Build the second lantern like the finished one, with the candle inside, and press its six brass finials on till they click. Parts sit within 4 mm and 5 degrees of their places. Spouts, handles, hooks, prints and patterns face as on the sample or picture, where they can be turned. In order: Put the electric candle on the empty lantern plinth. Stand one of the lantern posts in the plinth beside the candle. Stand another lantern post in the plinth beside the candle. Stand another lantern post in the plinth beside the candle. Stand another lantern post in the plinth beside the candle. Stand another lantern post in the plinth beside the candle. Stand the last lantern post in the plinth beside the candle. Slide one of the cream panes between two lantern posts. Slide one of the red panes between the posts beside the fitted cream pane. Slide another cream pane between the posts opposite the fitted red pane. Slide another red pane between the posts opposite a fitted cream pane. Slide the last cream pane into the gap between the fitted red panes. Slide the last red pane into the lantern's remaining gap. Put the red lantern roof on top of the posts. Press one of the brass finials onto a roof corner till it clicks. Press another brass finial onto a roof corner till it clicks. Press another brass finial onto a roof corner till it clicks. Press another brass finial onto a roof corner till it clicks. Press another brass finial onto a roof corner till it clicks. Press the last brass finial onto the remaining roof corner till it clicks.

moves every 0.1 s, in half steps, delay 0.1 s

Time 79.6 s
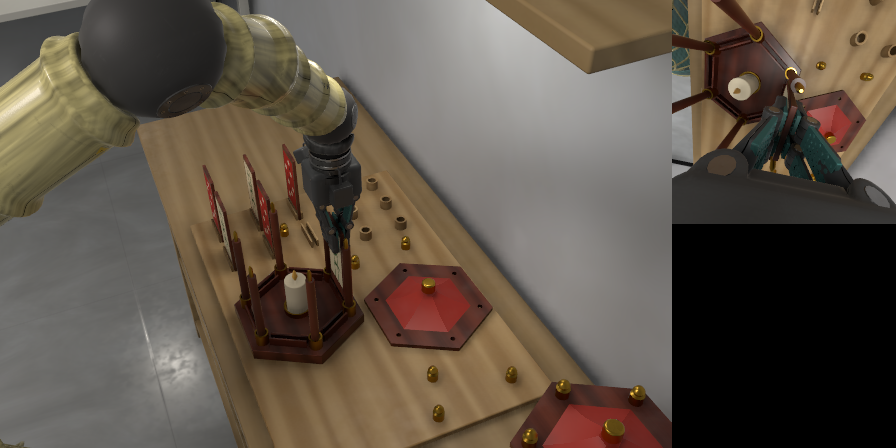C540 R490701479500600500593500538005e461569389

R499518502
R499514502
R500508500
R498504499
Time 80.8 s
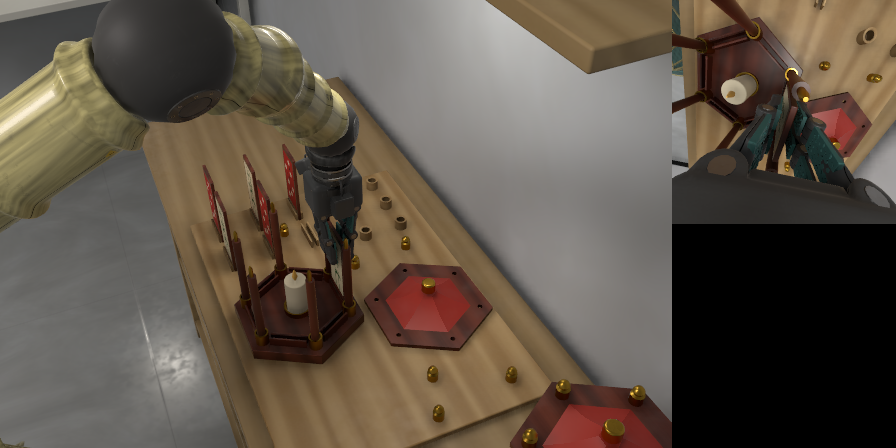C540 R490705479500600499592500538016e462571390

R499488502
R500474500e497490489
R500452500e492482479
R498432503e486472477
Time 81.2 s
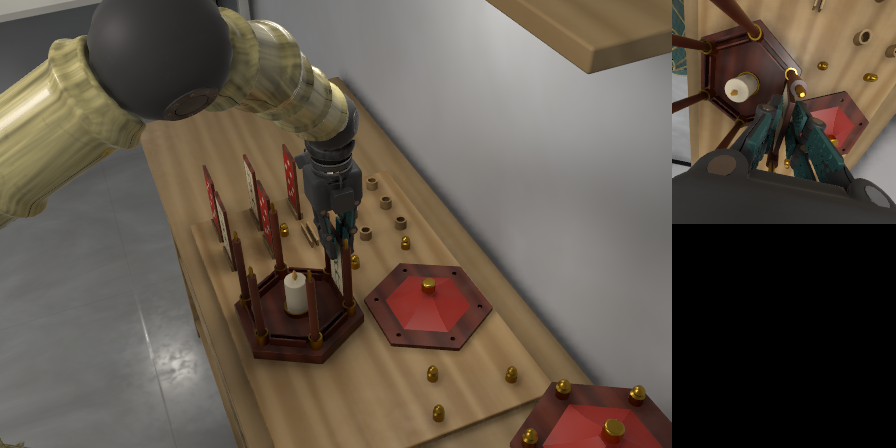C540 R491699479500600500592500538016e461569388

R494416510e479464480
R490410524500500500526e477464491
R484422546e479472515
R478442566e481482542
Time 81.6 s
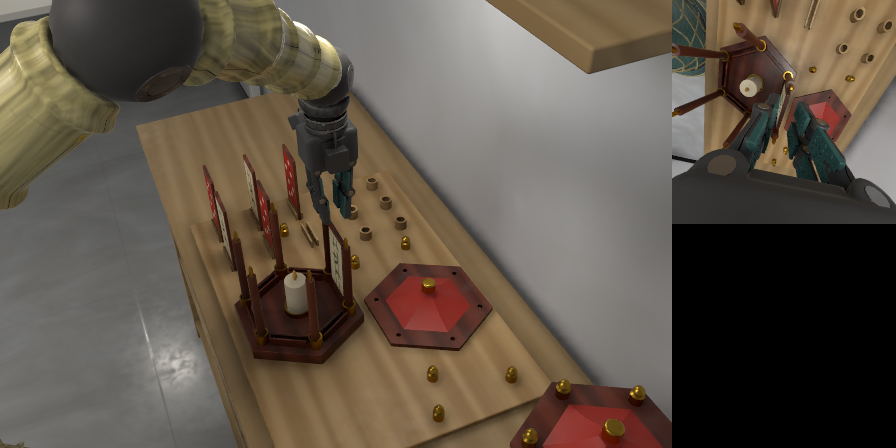C540 R488682484500600500592500538042e457561386

R472466586e484492565
R467486597e487504579
R465502600e488512586
R466512599e489520587
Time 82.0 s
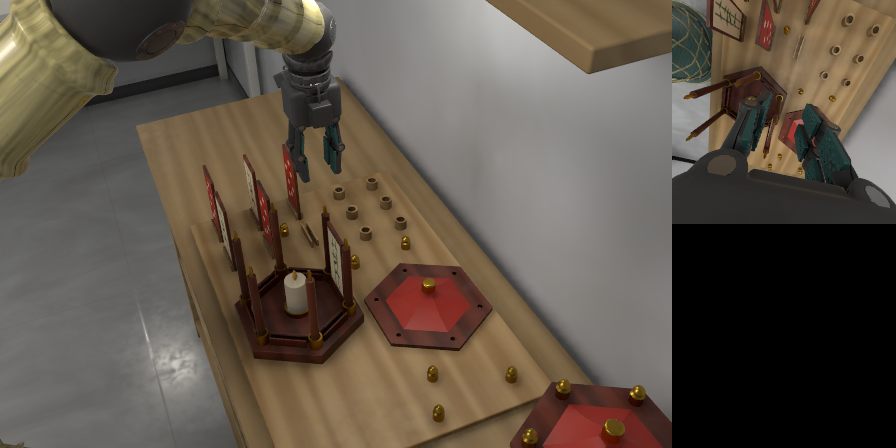C540 R481677504500600499592501538042e453562403

R466516599e488522586
R466518599e485526587
R466520599501502498500e483530586
R467524597
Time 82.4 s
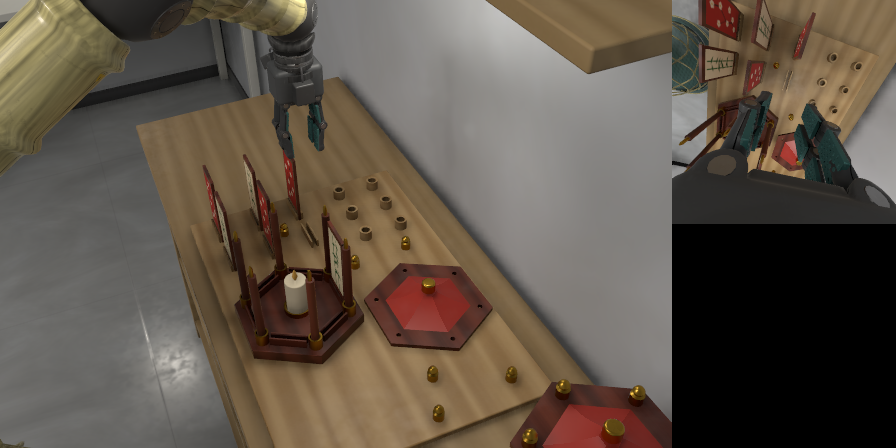C540 R474681525500600499593500538042e450567422

R468530591
R472536581
R478542559
R487544537
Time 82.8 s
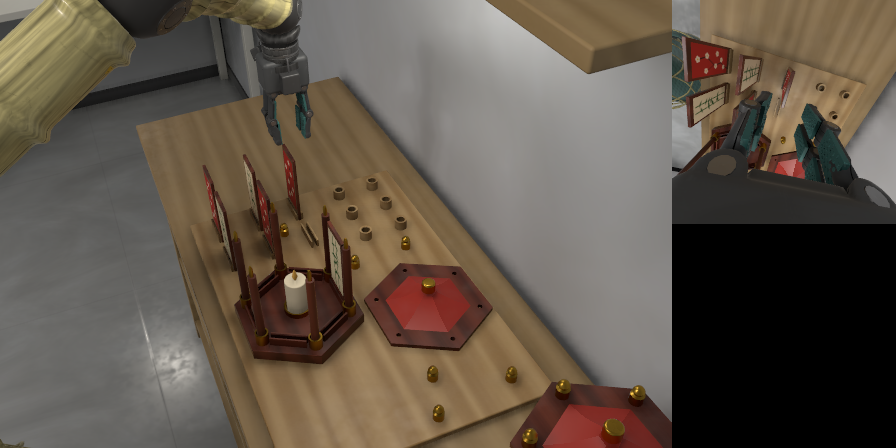C540 R467689543500600499593500537042e446576439

R495534516
R498524503
R501510498
hold
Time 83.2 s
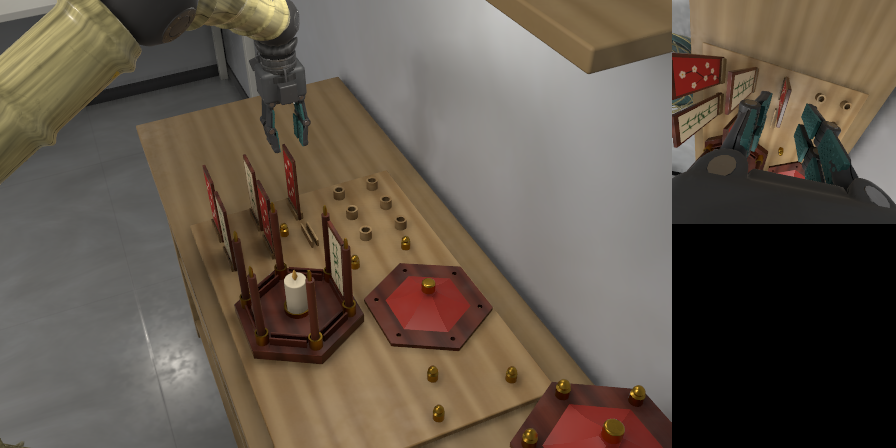C540 R467695545500600499593500537042e446579442

hold
R500500500
hold
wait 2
R500508500500500500480
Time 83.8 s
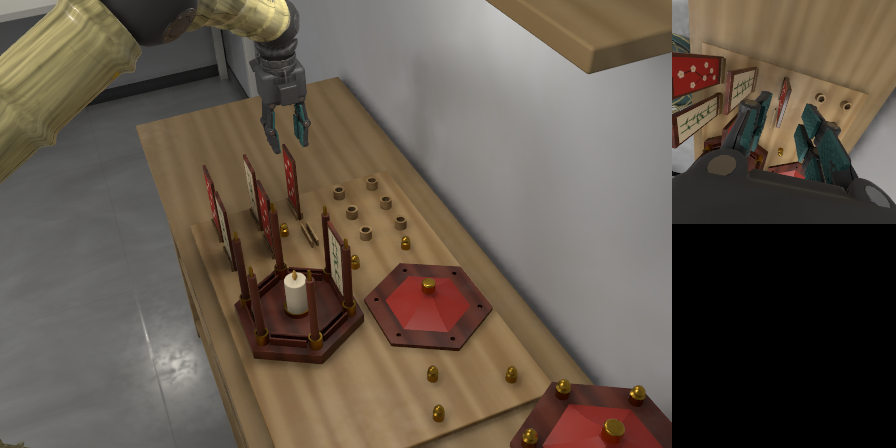C540 R467695545500600499593500537042e446579442

R498520499500498500500e509514501
R498536499
R500548500
R499550502
